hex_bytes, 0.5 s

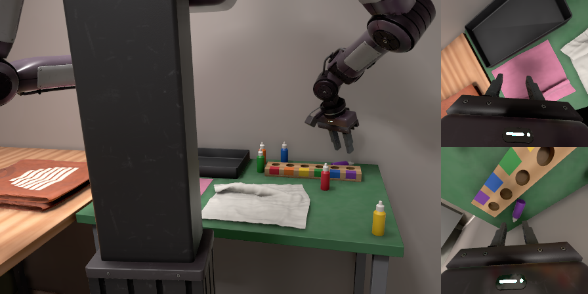R 352 342 1092, 32 92 22, -58 1 82, 34. L -182 271 1030, 3 94 34, 63 24 -73, 50. Base. Camera 416, -1 29 96, 100 4 0

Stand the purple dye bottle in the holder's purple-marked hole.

7DC86F84F8C37D19F5B158008008008008008008BE800800800
